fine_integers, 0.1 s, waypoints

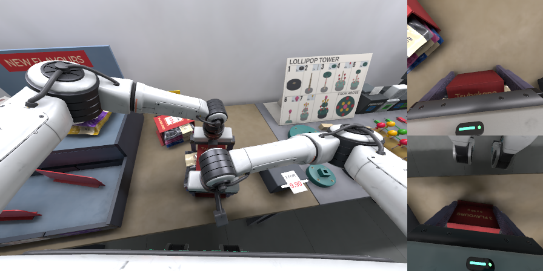R 309 -22 783, 14 0 -99, 2 100 0, 109. L 477 -26 778, 13 0 -99, -1 -100 0, 128. Base. Camera 147 1 1281, 65 1 -76, 1 -100 0
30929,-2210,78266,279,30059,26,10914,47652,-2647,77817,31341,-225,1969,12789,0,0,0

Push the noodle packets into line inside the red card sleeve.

30891,-2236,77572,314,30210,41,10427,47735,-2633,77742,31277,-311,1757,12800,2,3,1
